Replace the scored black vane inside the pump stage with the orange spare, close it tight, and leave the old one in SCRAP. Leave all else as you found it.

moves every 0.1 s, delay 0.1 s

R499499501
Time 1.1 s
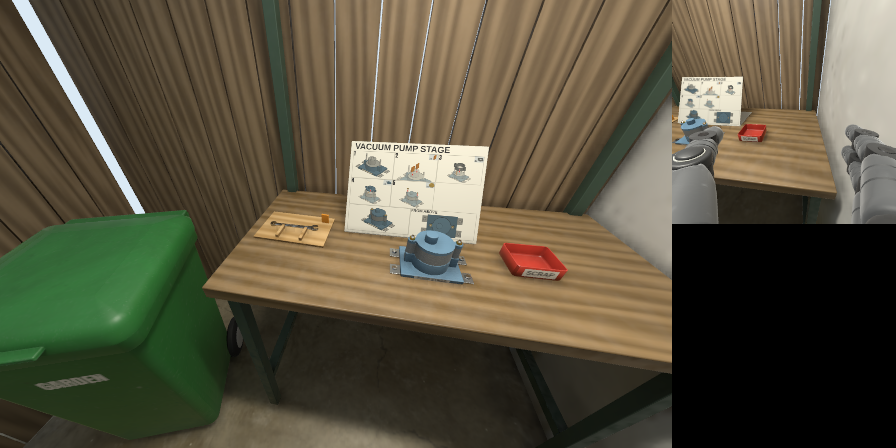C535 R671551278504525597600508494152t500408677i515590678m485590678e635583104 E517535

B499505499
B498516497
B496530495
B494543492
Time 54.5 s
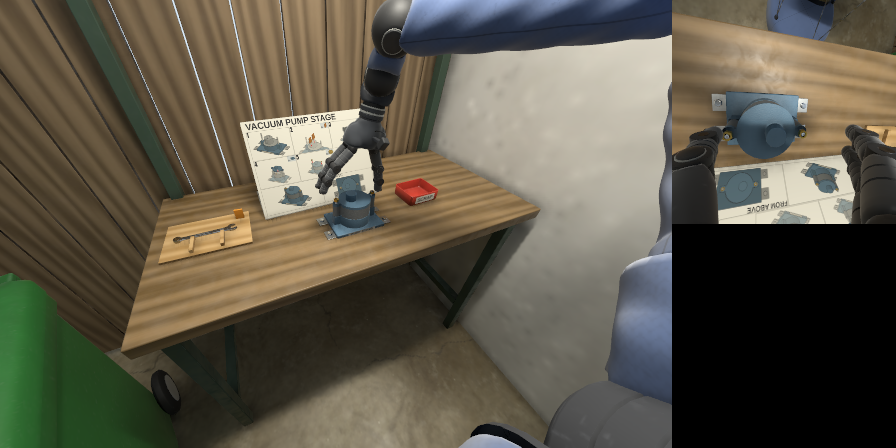C539 R510583395479597491410478462152t500408677i515590678m485590678e624487348 E487539

R492507501
R499504507
R504501509e503502499
R504500512
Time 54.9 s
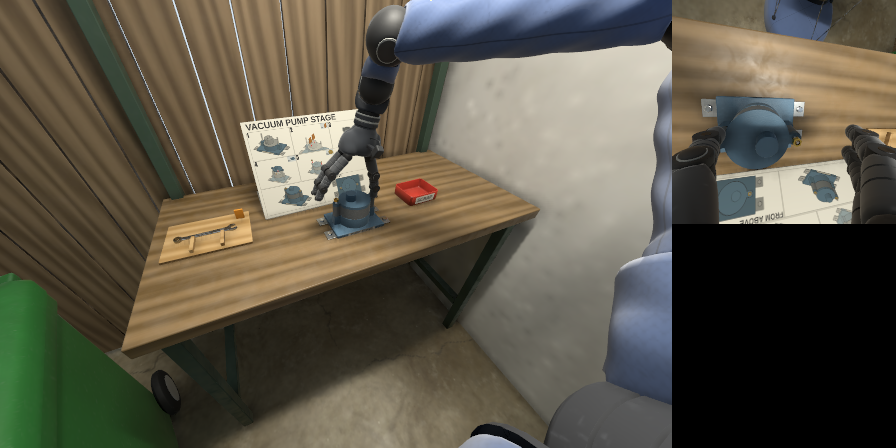C539 R509585394480598491410478464152t500412678i515590678m485590678e624488350 E487539

R501500514t500495498
R495500515t500495498
R490499511t500501500
R488497504t500504501
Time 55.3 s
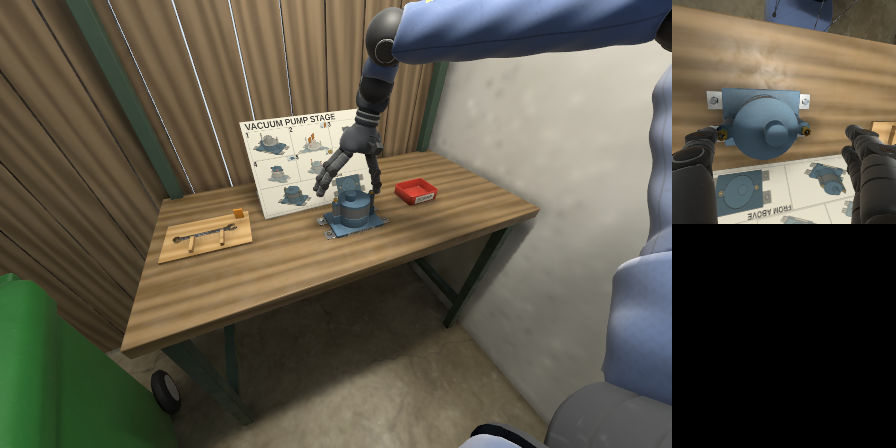C539 R508586400480598491410478463152t500402674i515590678m485590678e620488351 E487539

R488496500t500506502
R491494503t500508503
R497491505t500508504
R509488497
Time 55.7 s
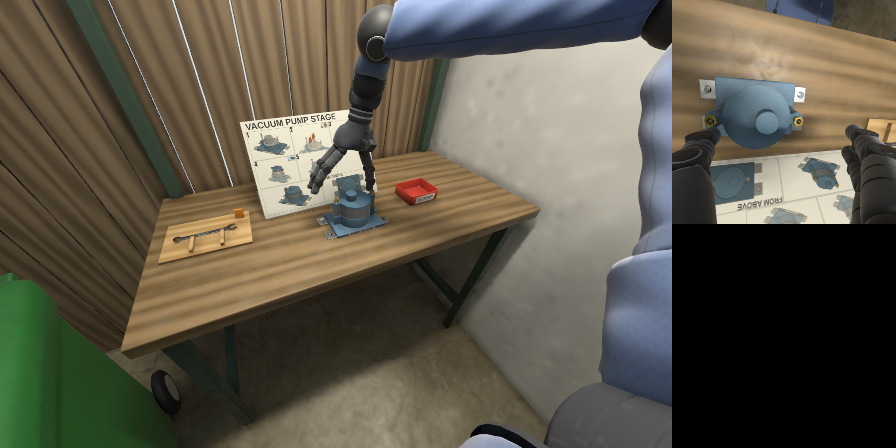C539 R505584402480597491410478461152t500409676i515590678m485590678e618487352 E487539

R518488486t500500501e520497486
R512496476t500498500
R499506473
R492510486
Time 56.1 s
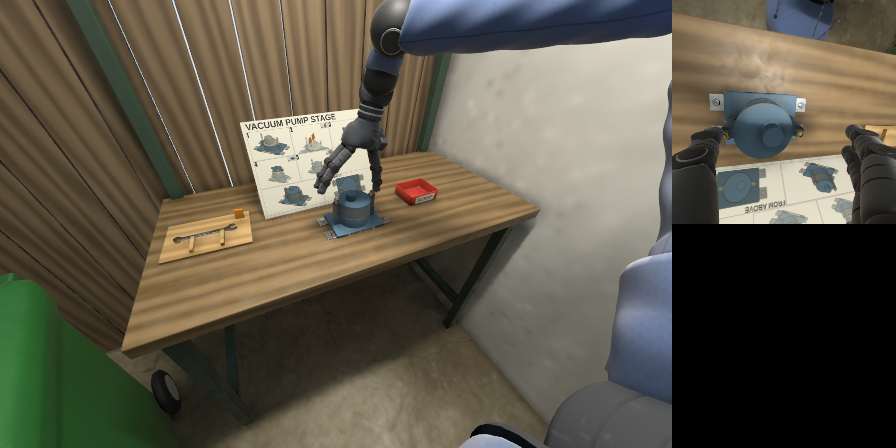C539 R509583393479597492410478462152t500408677i515590678m485590678e624487348 E487539

R493508501
R499504507
R504501509t500500499
R504500512
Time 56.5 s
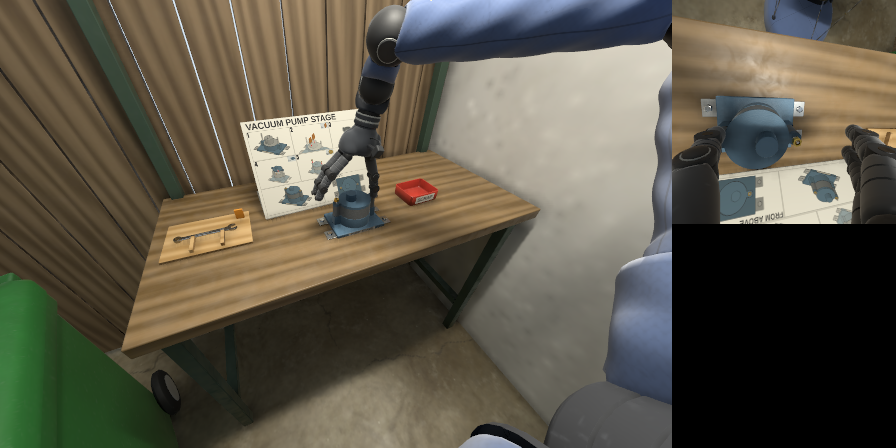C539 R509585395480598491409478464152t500413679i515590678m485590678e624489350 E487539

R501500514t500494497
R495499516t500491496
R489499515t500495497e491497504
R487498506
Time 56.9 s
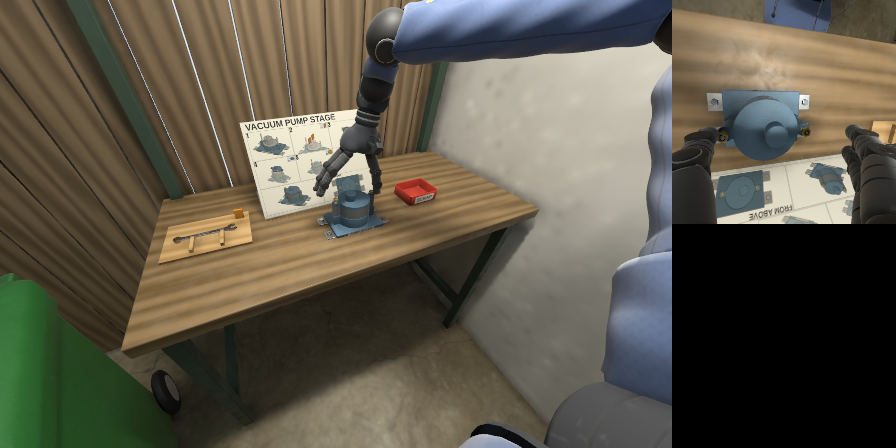C539 R508586400480597491409478464152t500402673i515590678m485590678e620488351 E487539

R488495500t500504502
R492493502t500506503
R497491505t500507504
R509488497t500505503
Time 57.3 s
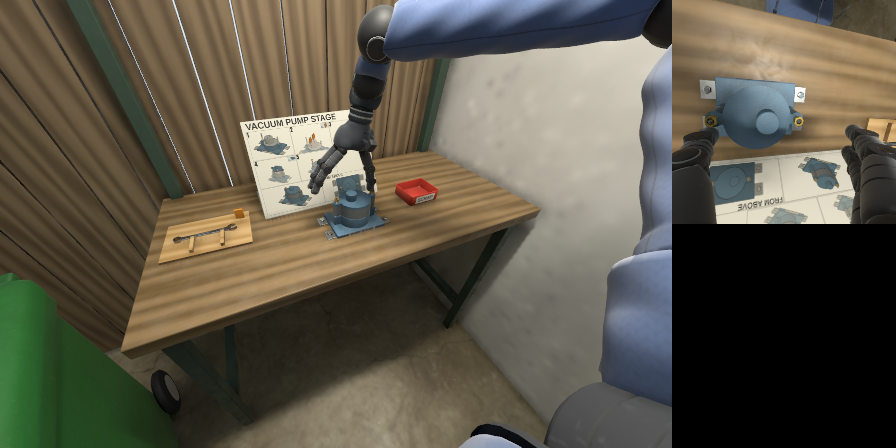C539 R505584402480597491410478462152t500407676i515590678m485590678e618487352 E487539

R518487486t500502501
R511496475
R499507473t500499500e510504496
R492510486
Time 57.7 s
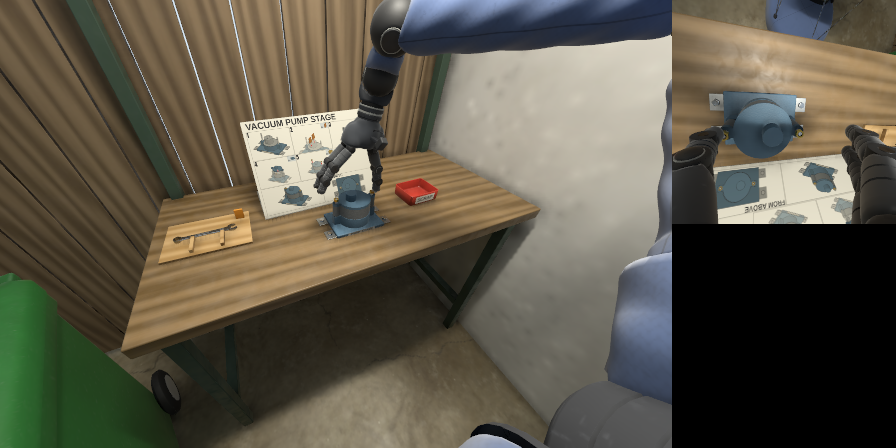C539 R509583393479597492410478462152t500408677i515590678m485590678e624487348 E487539

R493507501
R499504507
R505501509t500499499
R505500512
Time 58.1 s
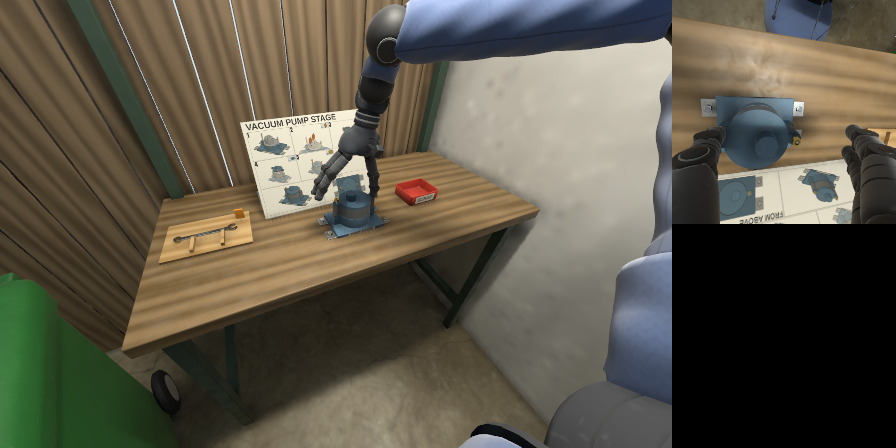C539 R509585395480598491409478464152t500413679i515590678m485590678e624488350 E487539

R501501514t500494497
R494499515t500494497
R489498511
R488497504t500504501
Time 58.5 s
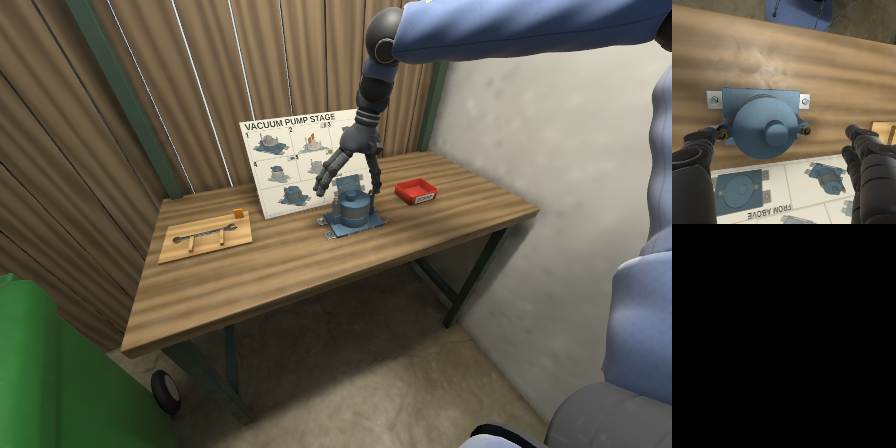C539 R508586400480597491410478463152t500403674i515590678m485590678e620488351 E487539

R489496500t500505502
R492494502t500506503
R497492505t500506503
R509489498t500503502e508497493
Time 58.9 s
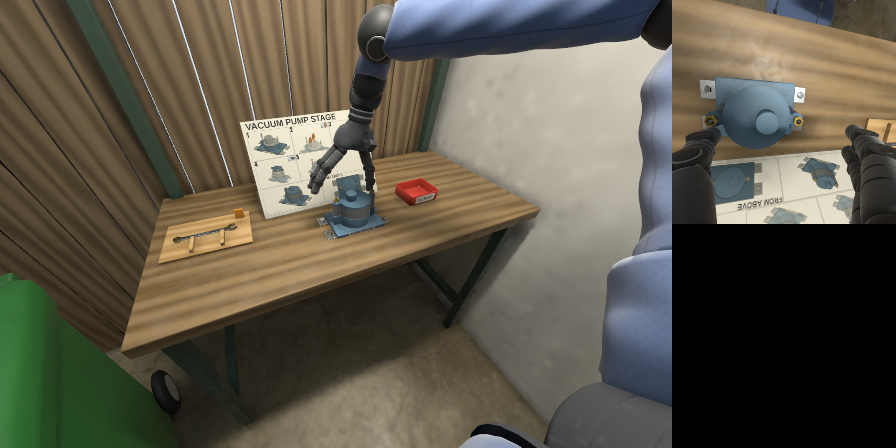C539 R505584402480597491410478461152t500408676i515590678m485590678e618487352 E487539

R518488486t500500501e520497486
R511495475t500499500e520502489
R498506473e511506497
R492510487
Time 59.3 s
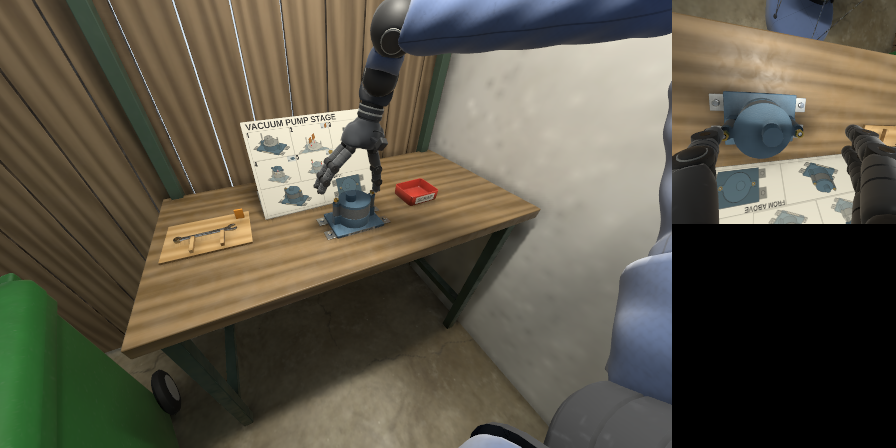C539 R509583393479597492410477462152t500408677i515590678m485590678e624487348 E487539

R493508501
R500504507
R505501509t500499499
R504501512
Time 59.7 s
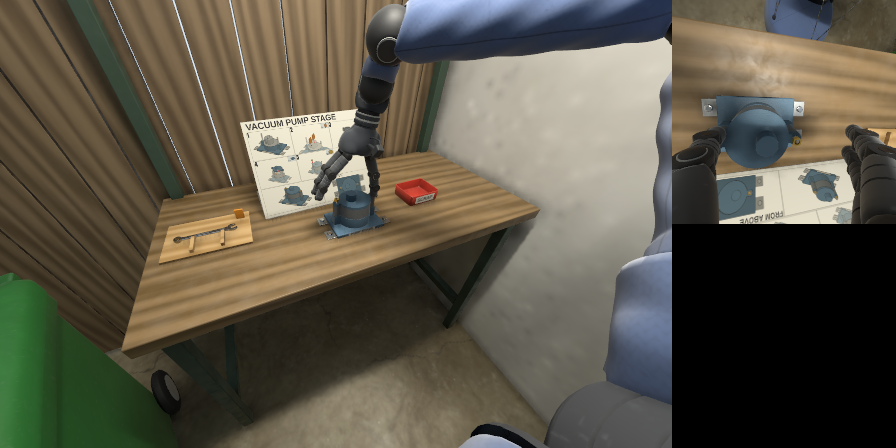C539 R509585395480598491409478464152t500414679i515590678m485590678e623488350 E487539

R501502515t500492497
R496502516t500488496
R491502518t500485494
R489501517t500484493
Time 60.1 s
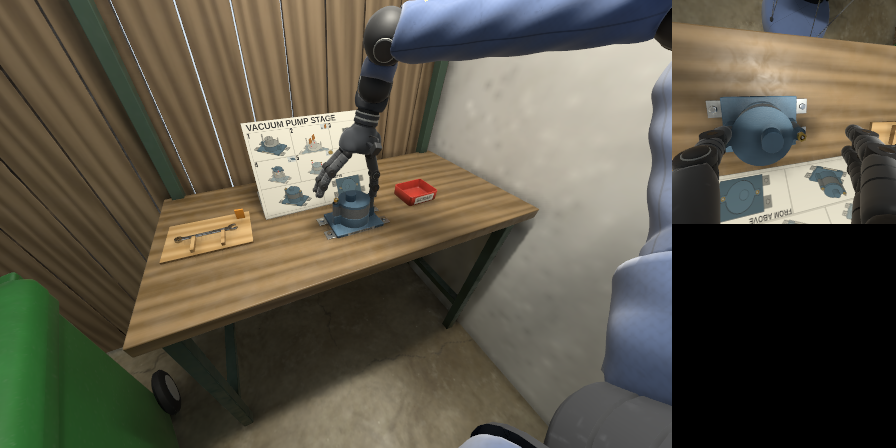C539 R509585398482598490407479470152t500416680i515590678m485590678e620488353 E487539

R488500516t500483492
R489497519t500483492
R494494522t500483492
R509489516t500483492e510493490
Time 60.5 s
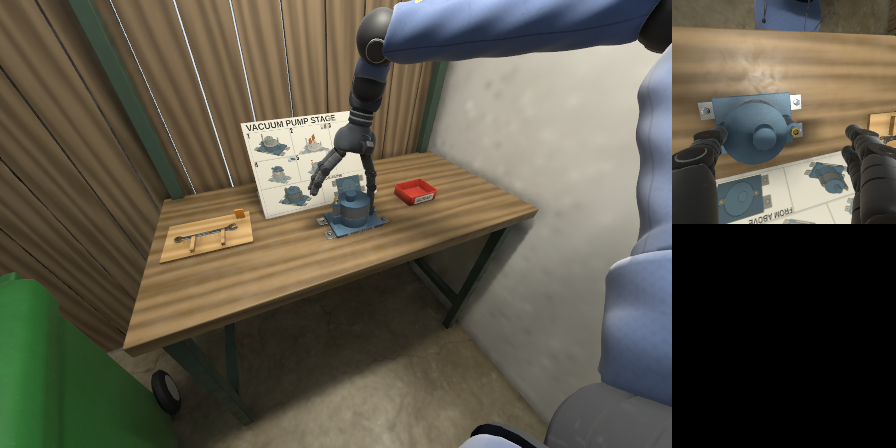C539 R506585399480597488406478475152t500413679i515590678m485590678e618489355 E487539

R499501501500500500500e502500499
Rt500477489e492500505
Rt500491495
Rt500505503
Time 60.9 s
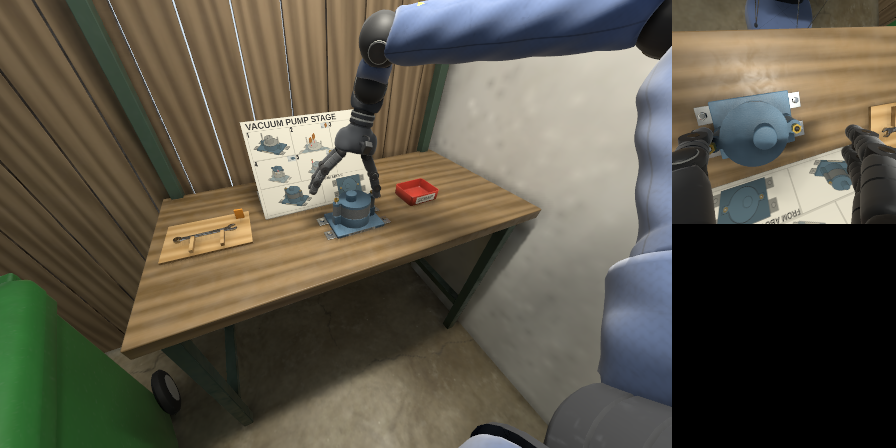C539 R506586397480597487404478481152t500394669i515590678m485590678e619490352 E487539

Rt500512506
R499497498502496500500t500514507
R501498498502495500500t500515507
R503497497502494501500t500515507
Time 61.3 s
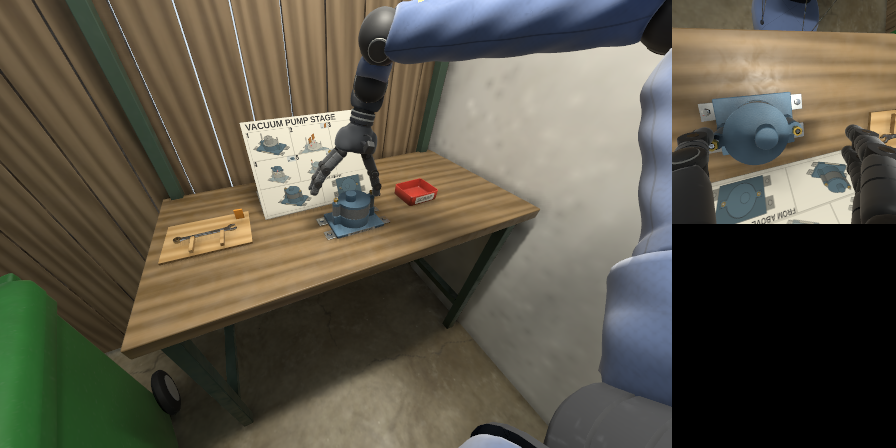C539 R507586397481597488406478475152t500401673i515590678m485590678e619489352 E487539

R504497495503493501500t500515506
R506497494504492501500t500514506
R506496495503492501500t500512505
R506496495503493502500
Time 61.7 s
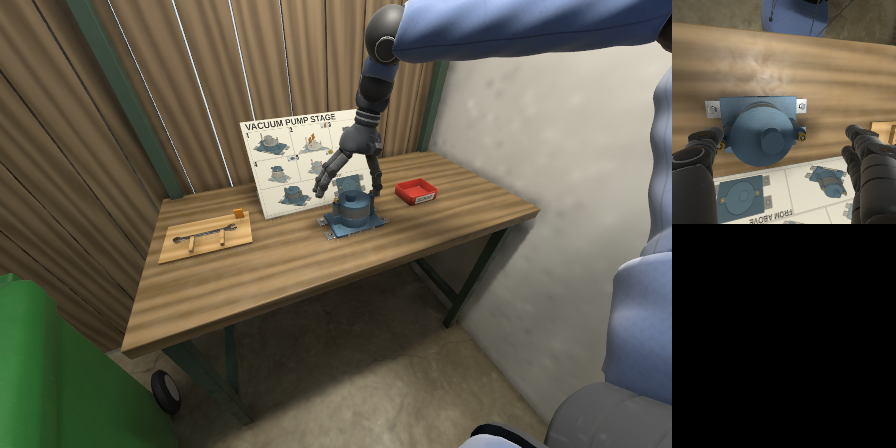C539 R510585395481598490408478466152t500411678i515590678m485590678e623489350 E487539

R507496494503493502500
R507493495503493501500t500504501
R504487498t500500499
R502485499t500495498
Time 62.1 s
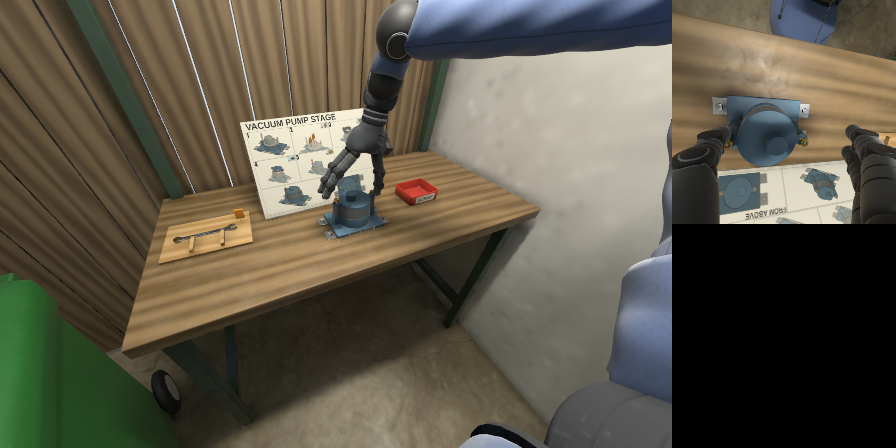C539 R513582394479598492412478458151t500417680i515590678m485590678e627489347 E487539

R500490499t500493498
Rt500493498
hold
hold
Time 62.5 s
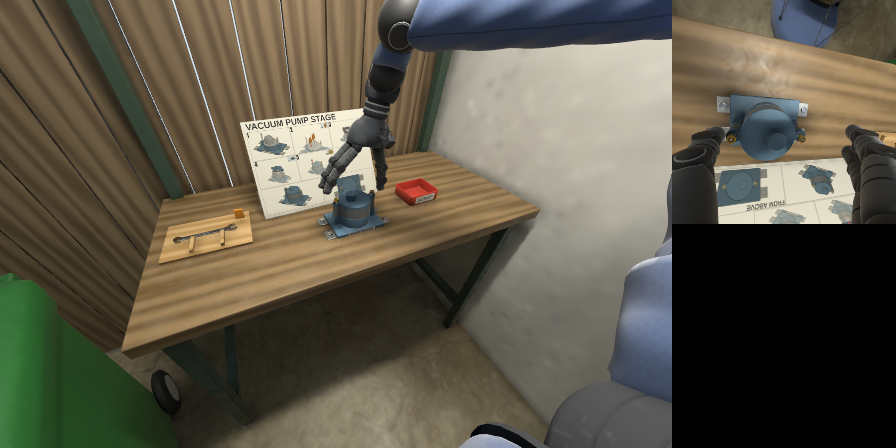C539 R513580394480598492412478458152t500409677i515590678m485590678e627488346 E487539

hold
hold
R500498498
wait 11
R500499499501497500500t500501500i500499500m500499500
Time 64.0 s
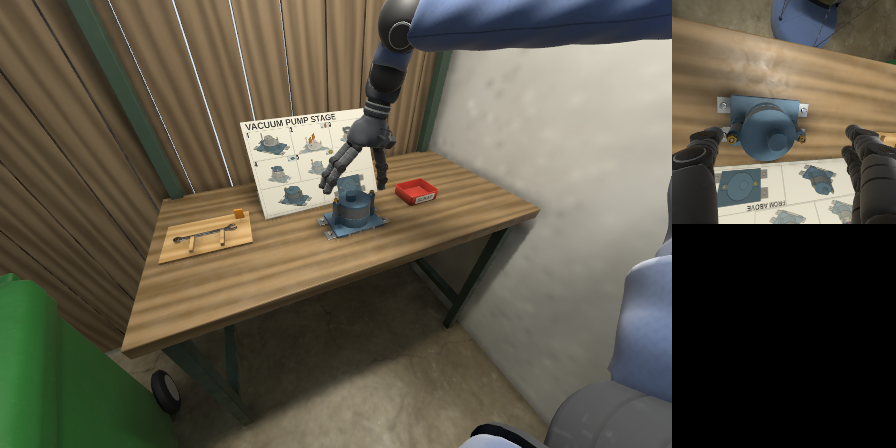C539 R514580394480598492412478458152t500408677i515590678m485590678e628488346 E487539

R501499500501495500500t500510500i500490500m500490500e498497499
R501499500501494499500t500511500i500488500m500488500
R500499500501494499500t500510499i500489499m500489499
R501499501501494500500t500508499i500490499m500490499
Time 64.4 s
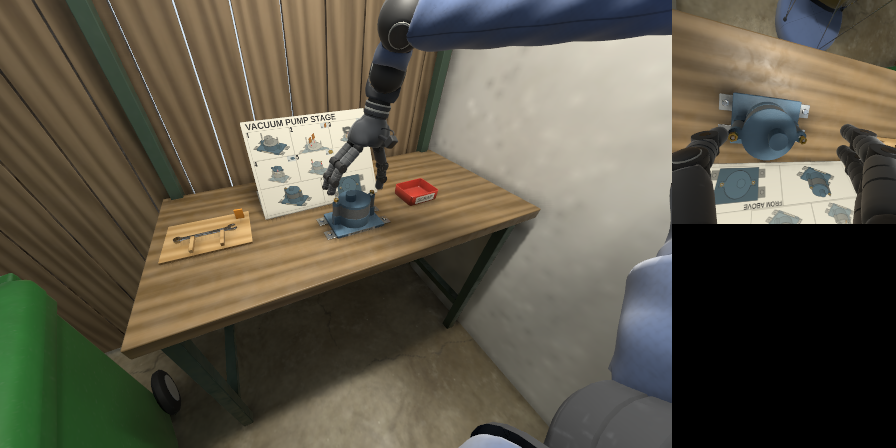C539 R514580394481598492415479451139t500418677i515579679m485579679e626486346 E487539

R502499501501492500500t500507500i500489500m500489500
R502499500502491499500t500506500i500488500m500488500
R501498501502490499500t500506500i500488500m500488500
R501498501502490499500t500507500i500488500m500488500
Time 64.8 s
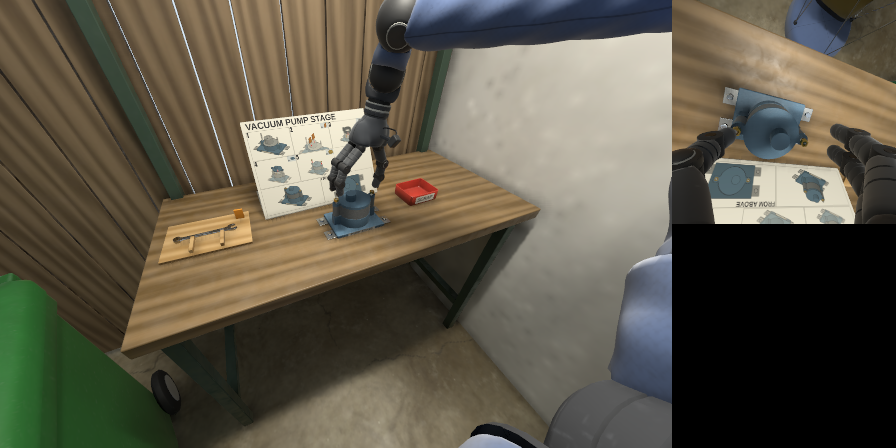C539 R515580395482598491422481440117t500427677i515566678m485566678e625485346 E487539

R502499501502490499500t500508500i500488500m500488500
R502499501502489499500t500508500i500488500m500488500
R502499501502488499500t500509500i500488498m500488498
R502499502502489499500t500509499i500488492m500488492e494495500
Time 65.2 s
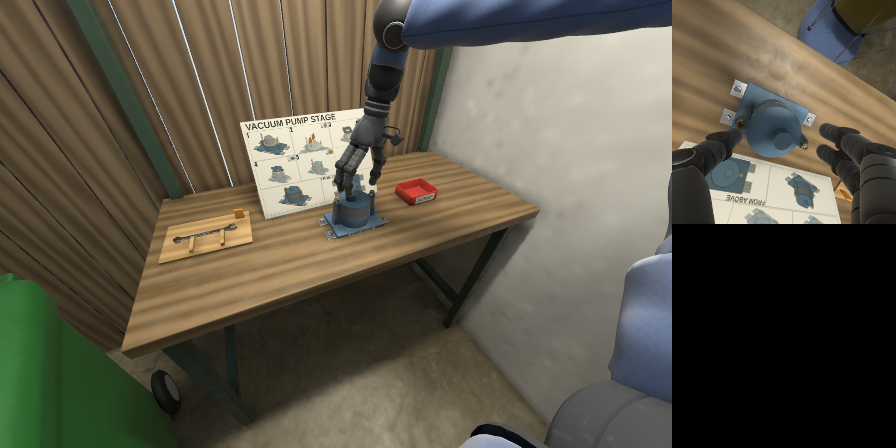C539 R516580396485598491433483427093t500436677i515552678m485552678e623483346 E487539

R502499502502489499500t500510500i500488487m500488487
R502499501502488499500t500510500i500488485m500488485
R502500501502488499500t500510497i500489489m500489489
R501499501502489499500t500512491i500489495m500489495
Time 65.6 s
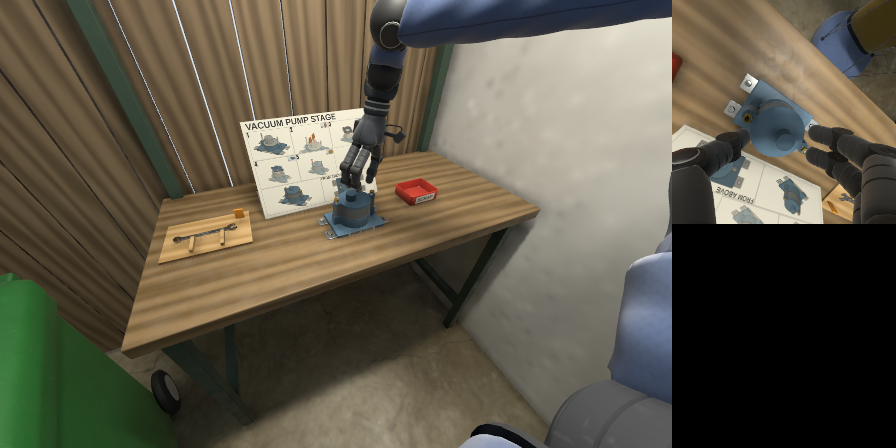C539 R518580397488599491447486416064t500448677i515535663m485535663e621481346 E487539

R501499501502489499500t500512486i500490499m500490499
R502499501502488499500t500513486i500495500m500495500e495495499
R502499502502488499500t500510490i500495500m500495500
R502498502502488499500t500508496i500496500m500496500
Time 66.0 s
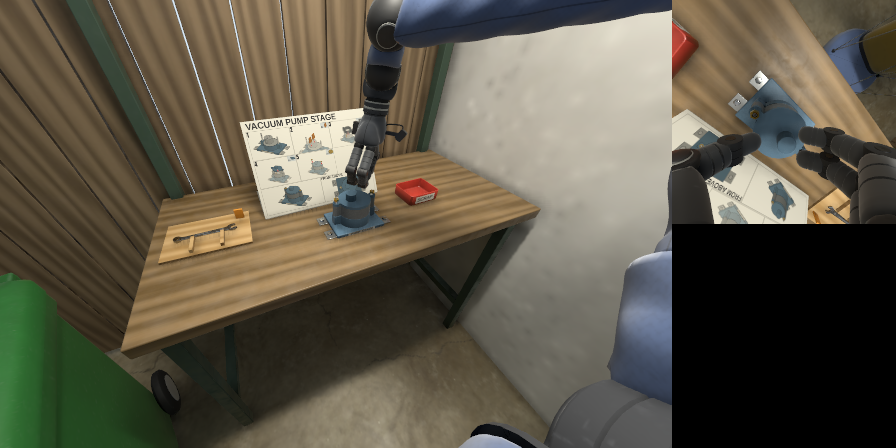C539 R519580399491599492463489408038t500465661i515525660m485525660e619478345 E487539

R502499501502489499500t500506499
R502500501502489500500t500505500
R502499501502488500500t500507500
R502499502502488499500t500503499i500499499m500499499
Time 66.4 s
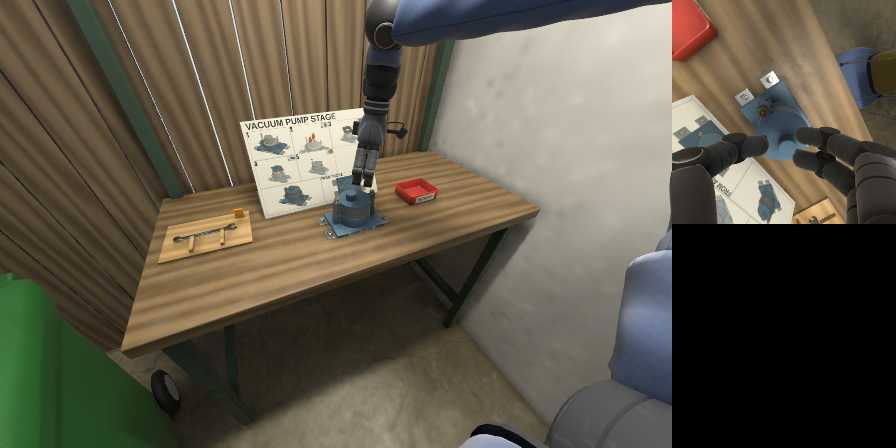C539 R521581400492599493481491402027t500472659i515521660m485521660e618477345 E487539

R502499502502489499500t500505498i500496498m500496498e494494499
R502499501502489499500t500500499i500499499m500499499
R502498500502488499500t500503499i500497499m500497499
R502499501502488499500t500501501i500502501m500502501
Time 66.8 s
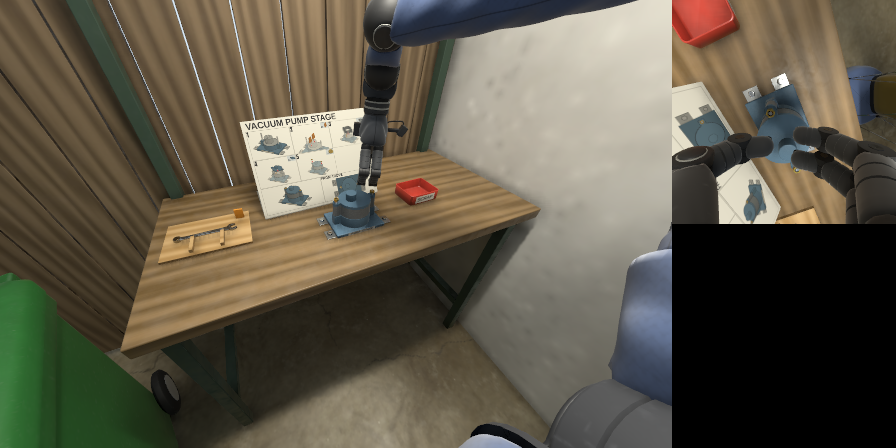C539 R522581401495600494499494400020t500476658i515519659m485519659e616474344 E487539

R502499502502489499500
R502499501502489499500
R502499501502488499500
R502499501502488499500
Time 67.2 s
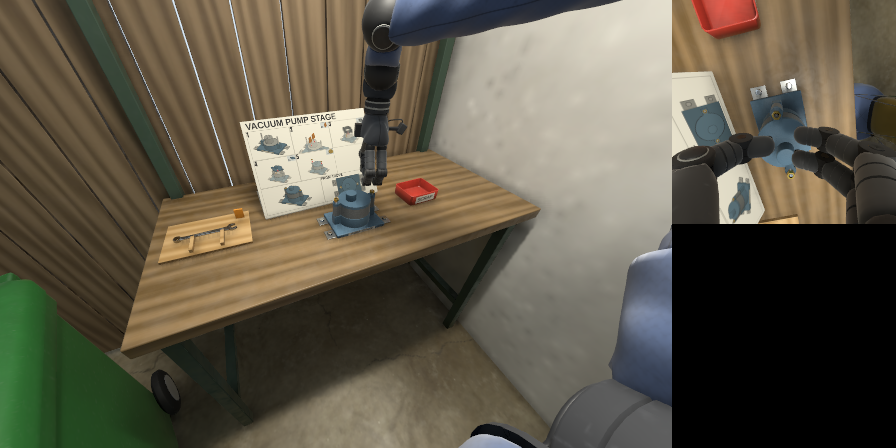C539 R523581402497600496517496401021t500478658i515521660m485521660e615473343 E487539

R502499501502488499500
R502499501502489500500
R502499501502489500500e500497498
R502500501502490499500
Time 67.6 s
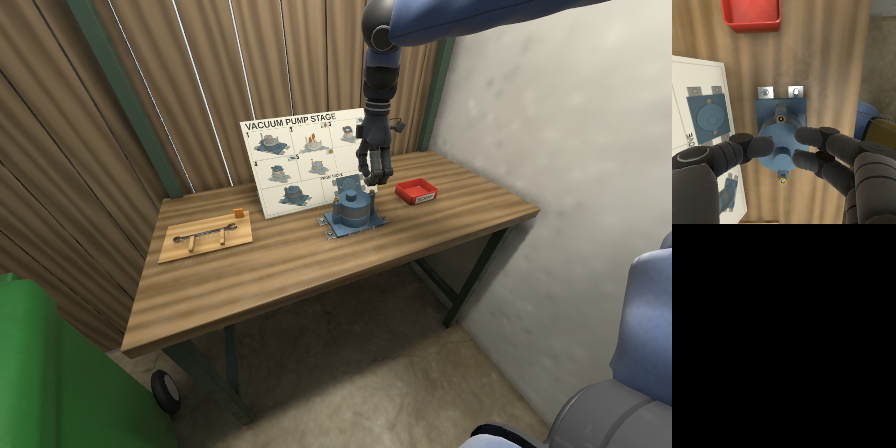C539 R525581403498600498534498406021t500478658i515521660m485521660e615471342 E487539

R500500501502491499500
R501501501502492499500
R502501500502492500500
R501502500501493500500
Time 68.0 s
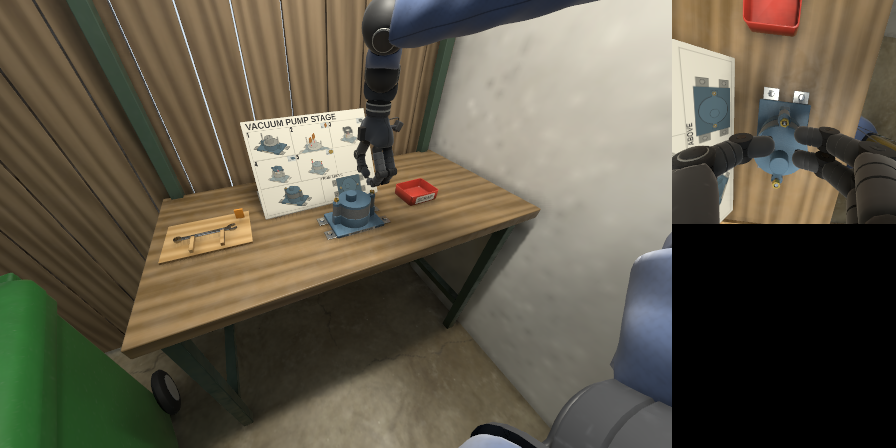C539 R526582404500600500547500412021t500478658i515521660m485521660e615471342 E487539

R500503499501496500500
R499505499501498500500
R500505499
R500505499
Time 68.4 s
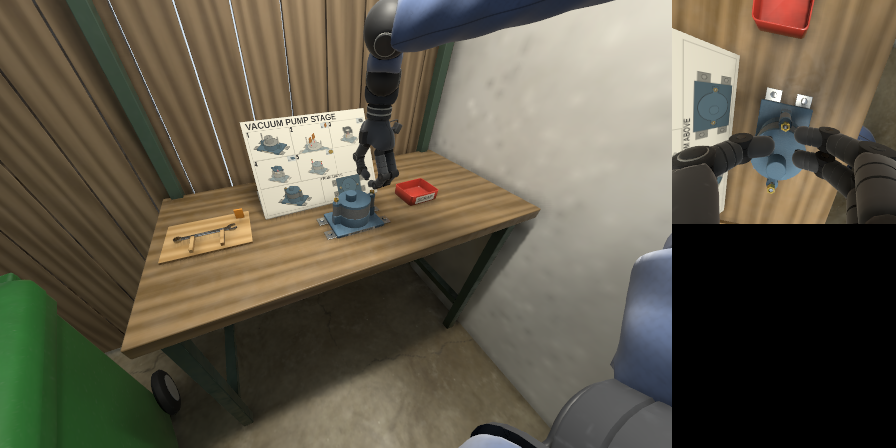C539 R526584405500600501552501415021t500478658i515521660m485521660e615472343 E487539

R499505499
R499503499
hold
hold
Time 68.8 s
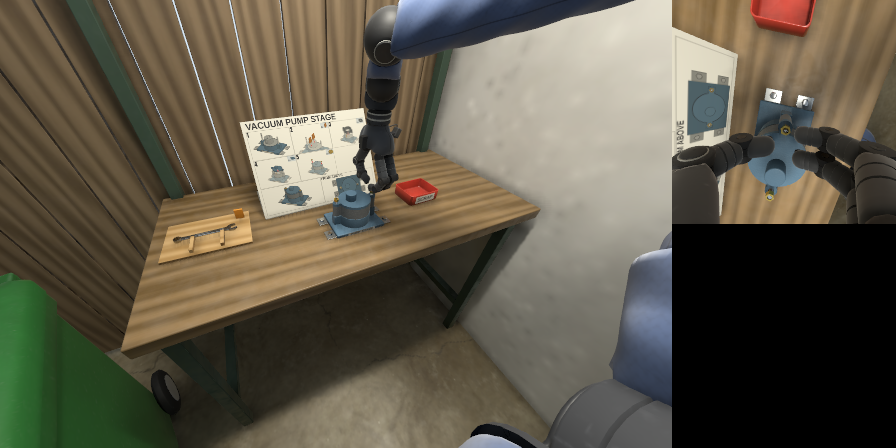C539 R526587405500600501552501415021t500478658i515521660m485521660e615473343 E487539

R499499499500503500500
R499501499500507500500
R499503499500511500500
R499503499499514499500e498504504
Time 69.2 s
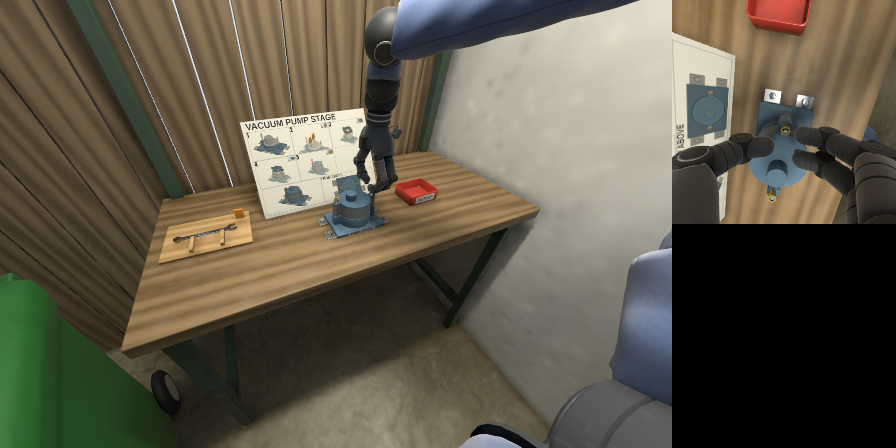C539 R526587405500600501546501411021t500478658i515521660m485521660e616474344 E487539

R499503499499515499500
R498503499500514500500
R499503499500511500500
R500503499500508500500
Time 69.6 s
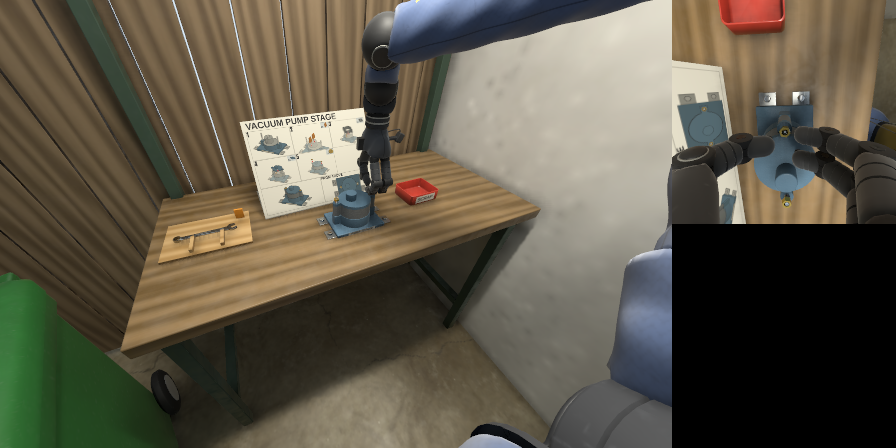C539 R526589405500600501526501403021t500478658i515521660m485521660e615475346 E487539

R500503499500505500500
R499503499
R499504499500501500500
R499505499
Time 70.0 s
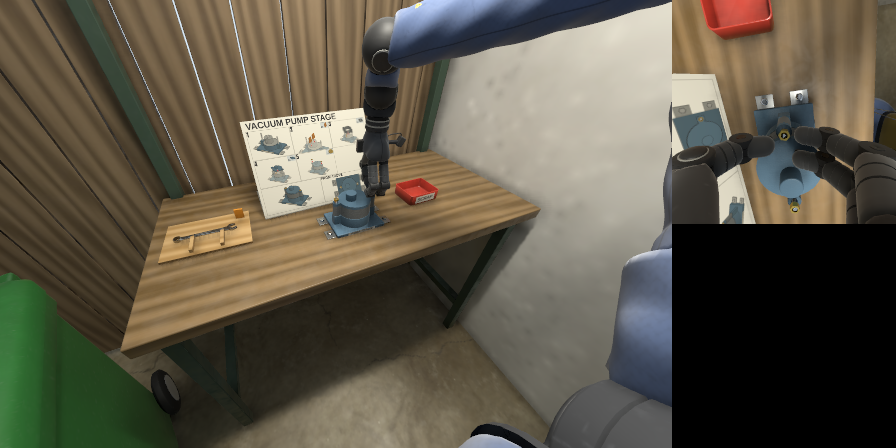C539 R526591405500600500520500402021t500478658i515521660m485521660e615476346 E487539

hold
hold
hold
Rt500505500i500495500m500495500
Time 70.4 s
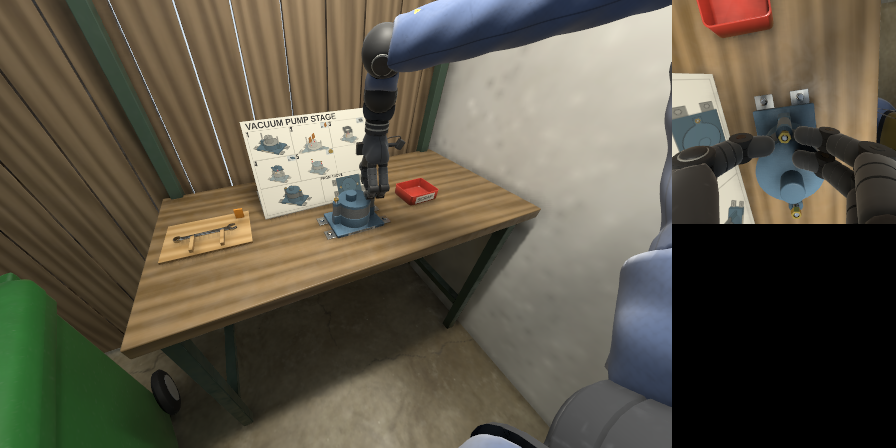C539 R526593405500600500519500402021t500478658i515521660m485521660e615477347 E487539

hold
Rt500505500i500495500m500495500
Rt500503500i500495500m500495500
Rt500503500i500495500m500495500
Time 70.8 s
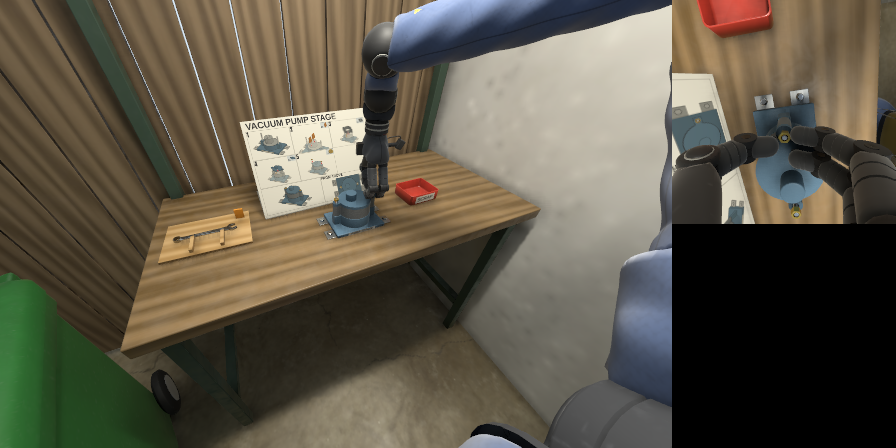C539 R526593405500600500519500402011t500483658i515516660m485516660e615477347 E487539

Rt500503500i500495500m500495500
Rt500504500i500500499m500495500
R499499499t500499500i500500499m500495500
Rt500500499i500498499m500500499
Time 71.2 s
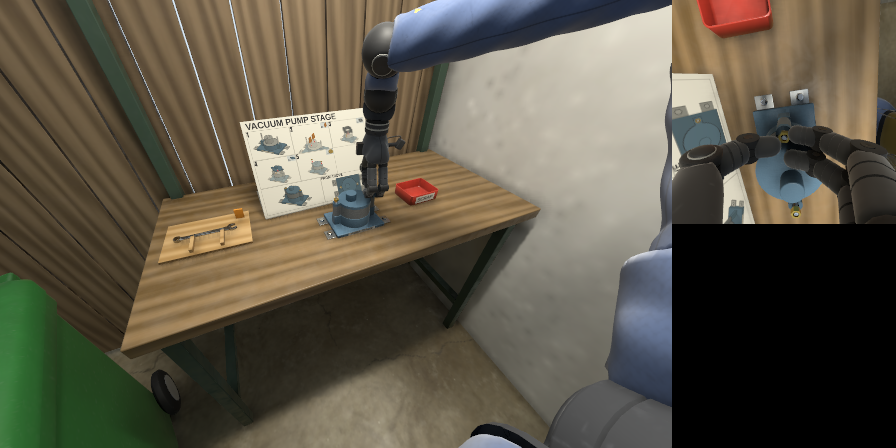C539 R526593405500600500519500402004t500485659i515515660m485509660e615477347 E487539

Rt500502498i500495499m500500499
Rt500505497i500494498m500499498
hold
Rt500503498i500496498m500499500
Rm500501500
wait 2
R500499498500492500500e499498499
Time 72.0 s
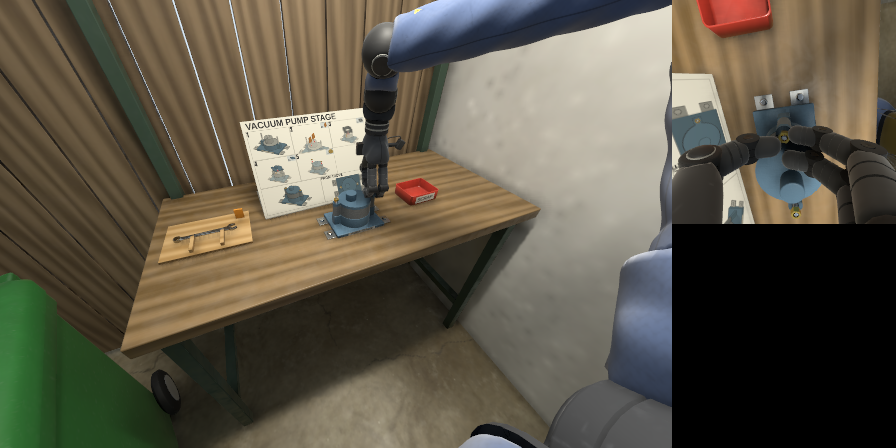C539 R526593405500600500519500402004t500485658i515514661m485509658e615477347 E487539

R500499497501485500500
R500498497501482500500m500499500
R500497497500482500500i500496498
R499497498500482500500t500504498i500495498
